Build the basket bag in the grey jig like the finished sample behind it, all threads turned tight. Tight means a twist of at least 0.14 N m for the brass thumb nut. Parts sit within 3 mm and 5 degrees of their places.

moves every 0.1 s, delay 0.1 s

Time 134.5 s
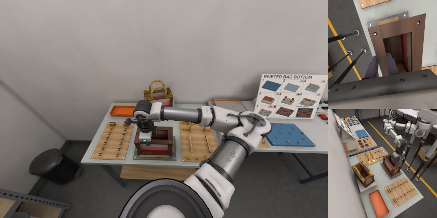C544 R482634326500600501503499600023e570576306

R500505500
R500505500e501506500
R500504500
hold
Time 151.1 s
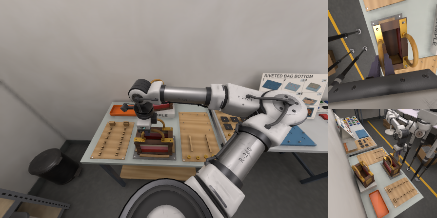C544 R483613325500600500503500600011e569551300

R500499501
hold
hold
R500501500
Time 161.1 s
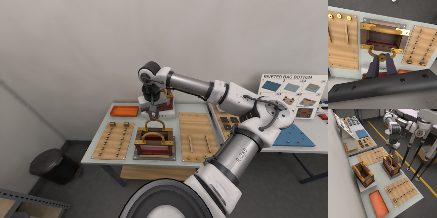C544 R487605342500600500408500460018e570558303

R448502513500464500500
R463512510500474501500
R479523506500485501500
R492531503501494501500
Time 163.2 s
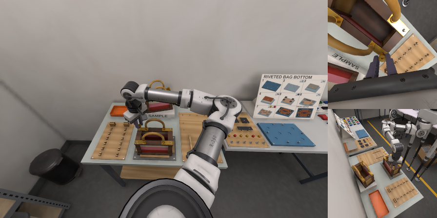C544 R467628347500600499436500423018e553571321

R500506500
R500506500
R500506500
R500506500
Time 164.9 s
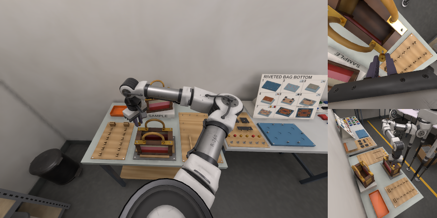C544 R467624347500600499436500423018e553569321

hold
R500501500
R500504500
R500506500
R500506500
R500506500
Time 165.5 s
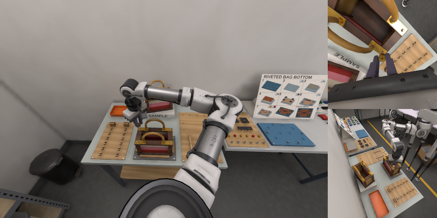C544 R467625347500600499436500423018e553569321

R500506500
R500506500
R500506500
R500506500
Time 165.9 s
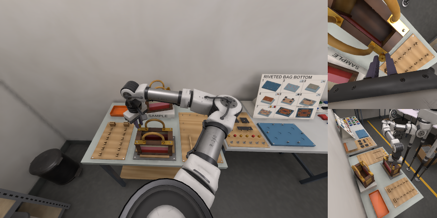C544 R467628347500600499436500423018e553571321

R500506500
R499506500
R499506500
R500506500
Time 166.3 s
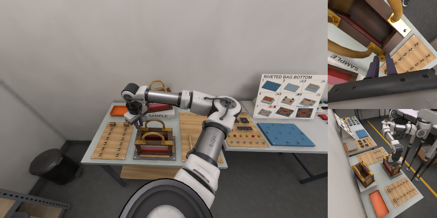C544 R467630347500600499436500423018e553572321

R501505499
R501503499
hold
hold
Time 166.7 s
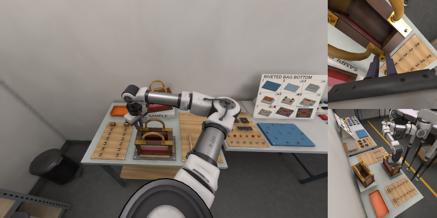C544 R467632347500600500437500423018e553572321

R500500500500500500500
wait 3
R501501500500507500500
R501502499500517500500
R501502499500534500500
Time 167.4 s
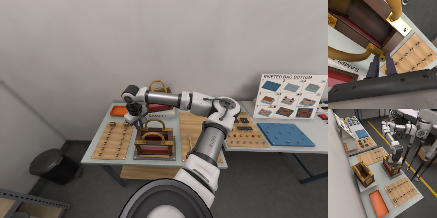C544 R467632347500600500429500430018e553572321

R501502499500548500500
R501502499499556500500
R501502499499557500500
R501503499499557500500e500501500
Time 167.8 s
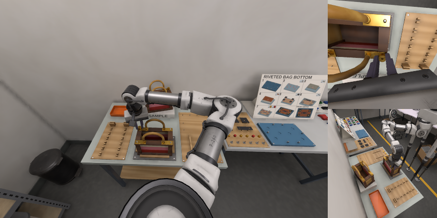C544 R467632347500600500400500494018e553570321

R501503499500558500500
R501503499500558500500
R501503499499558500500
R501503499499558500500
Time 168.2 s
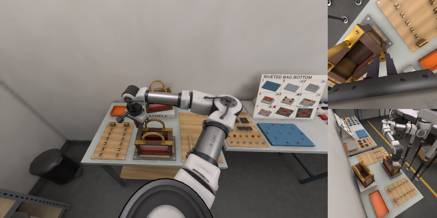C544 R467632347500600500426500568018e553569321

R501503499499558500500
R501503499499558500500
R501503499499558500500
R501503499500557500500e499499500
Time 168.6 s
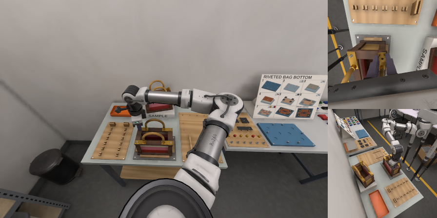C544 R467632347500600500488500599018e553568321

R501503500499557500500
R500503500499558500500
R501503500499558500500
R501503500500558500500
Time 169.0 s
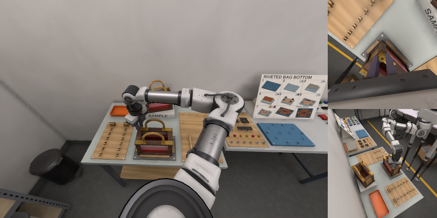C544 R467632347500600500563500578018e553566321

R501503500500558500500
R501503500499558500500
R501503500499558500500
R501503500499558500500e498495500
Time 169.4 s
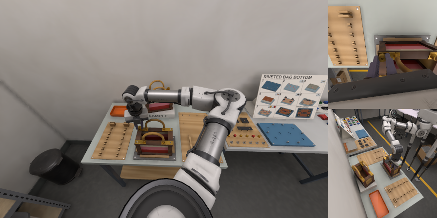C544 R467632347500600500600500509018e553563320

R501503500499558499500
R501503500499558499500
R501503500500558500500
R501503500500558500500e499494499
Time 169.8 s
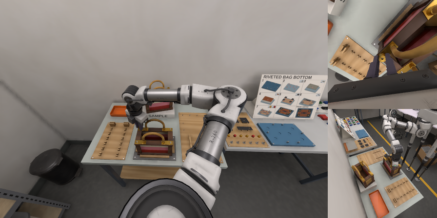C544 R467632347500600500575500434018e552560320

R501503500499554500510
R501503500499536499507
R501503500500512499500
R501503500500480500500
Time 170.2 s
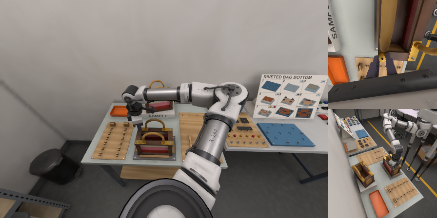C544 R467632347500600500524500403020e551557320

R501502500500456500500
R500499500500443500500
R500499500500441500500
R500500500500441500500
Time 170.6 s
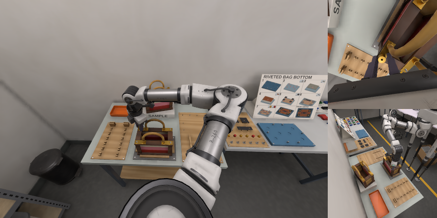C544 R467632347500600500581500442025e552560320

R500500500500441500500
R500500500500440500500e502510501
R500500500501440500500
R500500500501441500500
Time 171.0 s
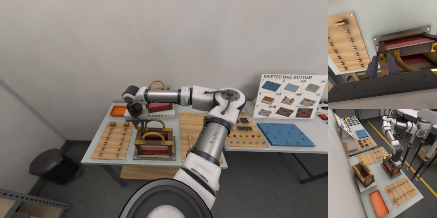C544 R467632347500600499599500511025e553562320

R500499500500441500500
R500499500500440500500
R500500500500440500500
R500500500500441500500
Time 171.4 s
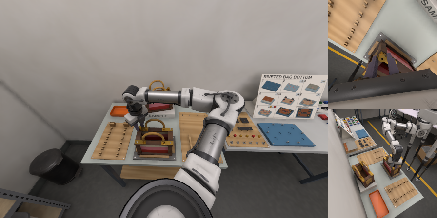C544 R467632347500600500558500581025e553565320

R500500500500441500500
R500500500500440500500
R500500500500440500500
R500499500500441500500e500509501
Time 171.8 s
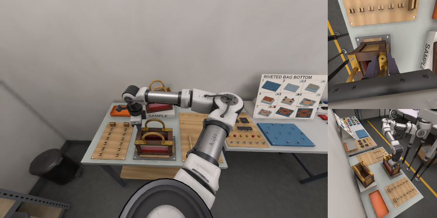C544 R467632347500600500479500598025e553567320

R500499500500441500500
R500500500500441500500
R500500500500440500500
R500500500500440500500
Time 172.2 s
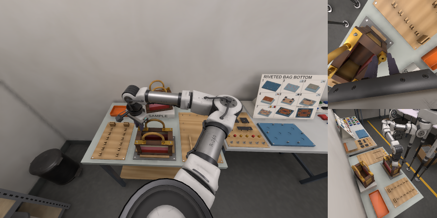C544 R467632347500600500409500541025e553570321

R500500500500441500500
R500500500500441500500
R500499500500440500500
R500499500500440500500
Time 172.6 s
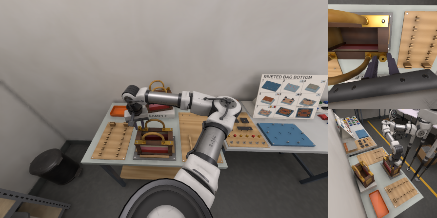C544 R467632347500600500405500470025e553571321

R500500500500445500485
R500500500500464500500
R500500500500484500500
hold
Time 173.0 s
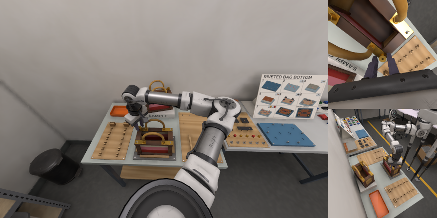C544 R467632347500600500441500419025e553572321

hold
hold
hold
hold
hold
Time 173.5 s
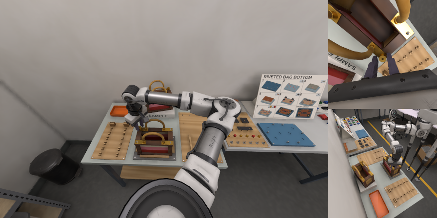C544 R467632347500600500442500418020e553572321

hold
hold
R500500500500523500500
R500500500500546500500e500500500
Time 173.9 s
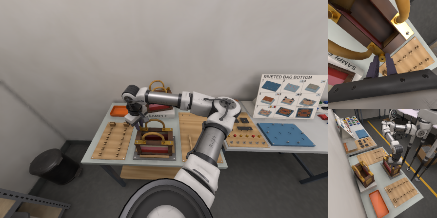C544 R467632347500600500441500419018e553572321

R500500500500559500500
R500500500500559500500
R500500500500559500500
R500500500500560500500
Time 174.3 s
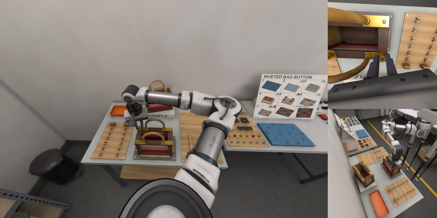C544 R467631347500600500401500487018e553571321

R501500500500560500500
R501500500500559500500e502499499
R501500500500559500500
R501501500500560500500
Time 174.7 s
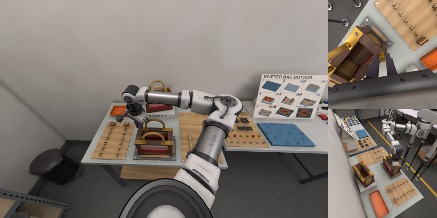C544 R467632347500600500424500564018e553570321

R501501500500560500500
R501501500500560500500
R501501500500559500500
R501501499499559500500
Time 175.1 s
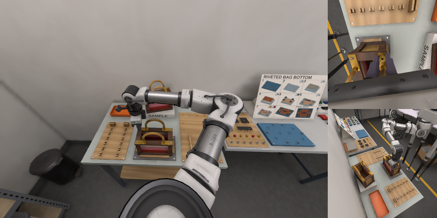C544 R467632347500600500497500600018e553568321

R501501499499559500500
R501501499499560500500e498496500
R501501499499560499500
R501501499499560500500
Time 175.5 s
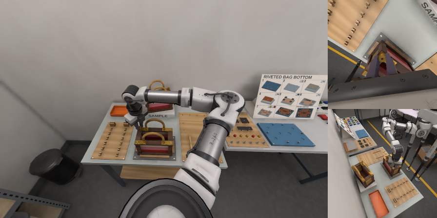C544 R467632347500600500572500569018e553565320

R501501499499559500500
R501501499500559500500
R501501499499559500500e500494499
R501501499499560500500
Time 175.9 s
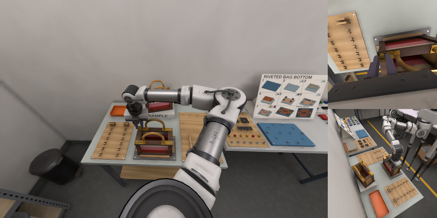C544 R467632347500600500599500483018e552561320

R501501499499560500500
R500501499500559499500
R500501499499559499500e498493500
R500501499499556500510
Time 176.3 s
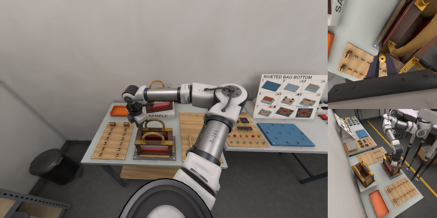C544 R467632347500600501562500421018e552558320

R500501499499537500507
R500501499500512500500
R500501500500480500500
R500500500500456500500
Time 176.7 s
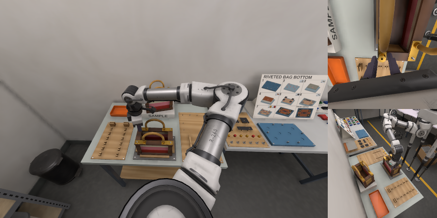C544 R467632347500600500527500404027e551556319

R500500500500443500500
R500499500500440500500
R500500500500440500500
R500500500500441500500
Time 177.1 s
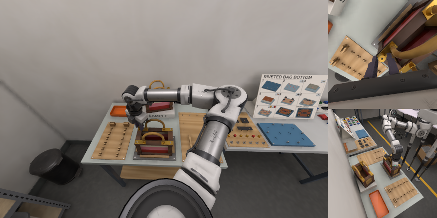C544 R467632347500600500592500460025e552560320

R500500500500441500500
R500500500500441500500
R500500500501440500500e501511501
R500500500501440500500
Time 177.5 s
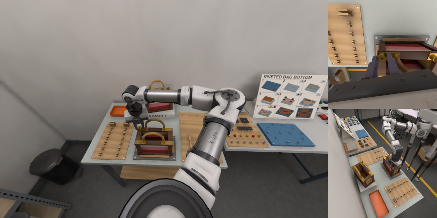C544 R467632347500600500595500531025e552563320

R500500500500441500500
R500500500500441500500
R500500500500440500500
R500500500500440500500
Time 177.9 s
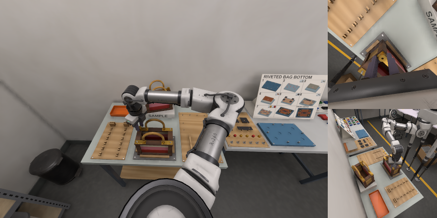C544 R467632347500600500530500595025e553566320

R499500500500441500500
R499500500500441500500
R500500500500441500500
R500500500500440500500
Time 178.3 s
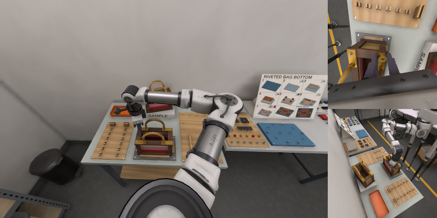C544 R467632347500600500459500591025e553568321

R500500500500440500500
R500500500500441500500
R500500500500441500500
R500500500500441500500
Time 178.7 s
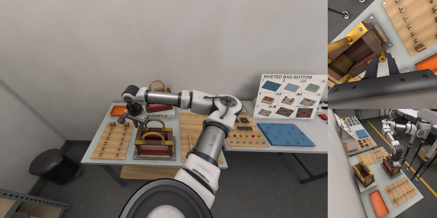C544 R467632347500600500405500531025e553570321

R500500500501440500500
R500500500501440500500
R500500500500441500500e499507501
R500500500500445500485
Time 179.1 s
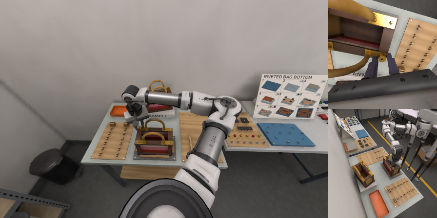C544 R467632347500600500413500450025e553571321

R500501500500463500500
R500500500500484500500
R500500500
hold
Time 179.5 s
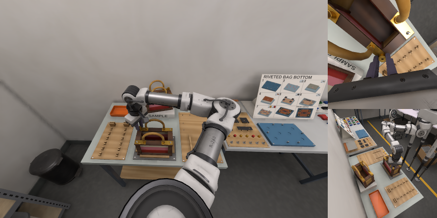C544 R467632347500600500442500418018e553573321

R500500500500500500500
hold
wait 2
R500500500500523500500
R500500500500546500500
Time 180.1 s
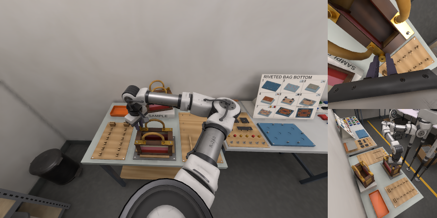C544 R467632347500600500434500424018e553573321

R500500500500559500500
R500500500500559500500
R500500500500559500500e500499500
R500500500500560500500
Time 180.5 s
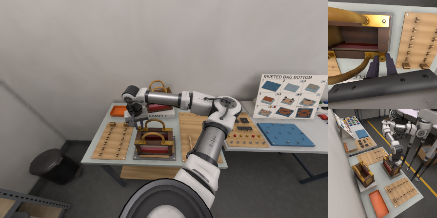C544 R467632347500600500400500497018e553571321

R500500500499560500500
R500500500499560500500
R500500500500559500500
R500500500500559500500
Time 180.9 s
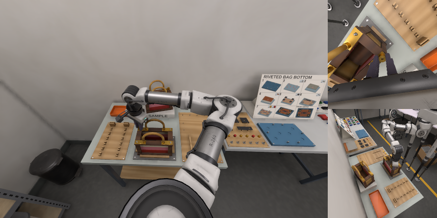C544 R467632347500600500431500572018e553569321

R500500500500559500500
R500500500500560500500e499496500
R500500500500560500500
R500500500500560500500
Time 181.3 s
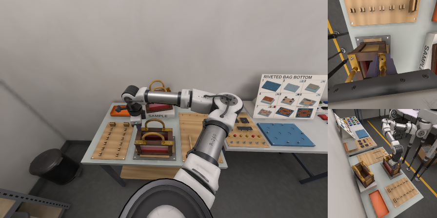C544 R467632347500600500507500600018e553567321

R500500499500559500500
R500500499500559500500
R500500499499559500500e499497500
R500500500499560500500
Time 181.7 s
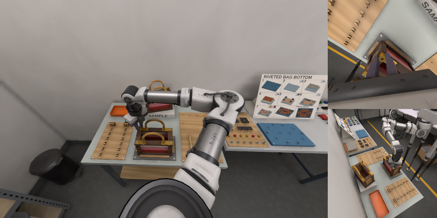C544 R467632347500600500572500569018e553565320

R500500500500560500500
R500500500500560500500
R500501500500559500500
R500501499500559500500e500494499
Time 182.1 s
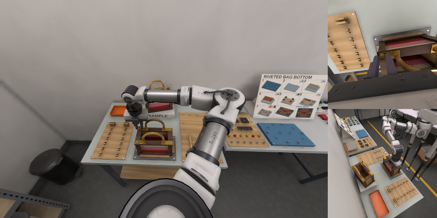C544 R467632347500600500600500493018e552562320

R500501499500559500500
R500501500500560500500
R500501500500560501500
R500501500500556501510
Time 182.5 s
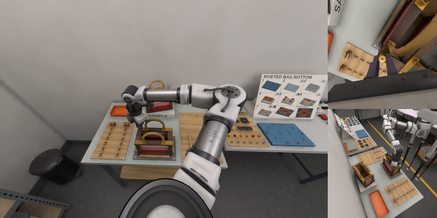C544 R467632347500600500561500421018e552559320

R500501500500536500506
R500501500500512500500
R500500500500480500500e501507501
R500499500500456500500
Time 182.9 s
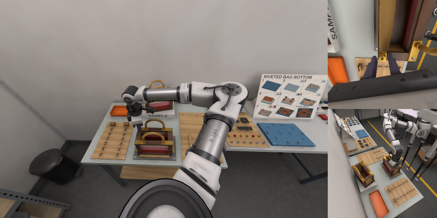C544 R467632347500600500527500404025e551556319

R500500500500443500500
R500500500500441500500
R500500500500440500500
R500500500501440500500
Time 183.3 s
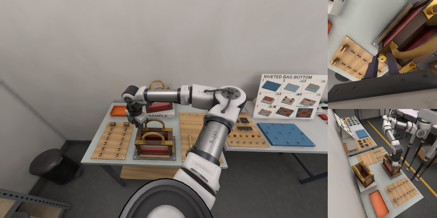C544 R467632347500600500587500450024e552560320

R500500500501441500500
R500500500500441500500
R500499500500441499500
R500500500500440500500
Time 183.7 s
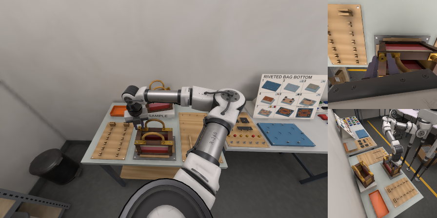C544 R467632347500600500595500531024e553563320

R500500500500440500500
R500500500500441500500e501510501
R500500500501441500500
R500500500500440500500
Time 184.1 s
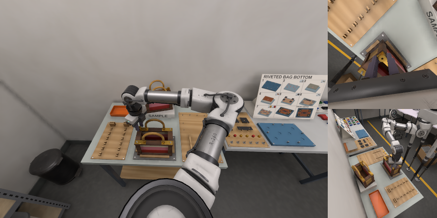C544 R467632347500600500531500595024e553567321

R500500500500440500500
R500500500500441500500
R500500500500441500500
R500500500500441500500
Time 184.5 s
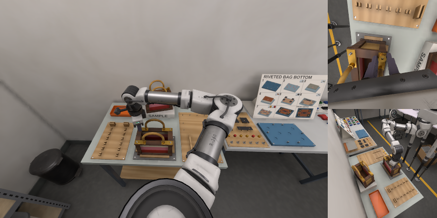C544 R467632347500600500450500587024e553569321

R500500500500440500500
R500500500500440500500
R500500500500441500500
R500500500500441500500
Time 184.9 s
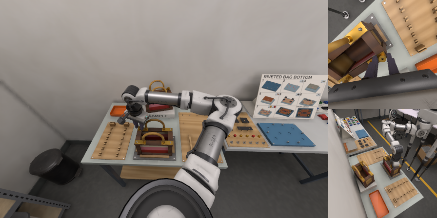C544 R467632347500600500405500531024e553570321

R500500500501440499500
R500499500501440499500
R500499500500441500500e501506500
R500500500499445500485
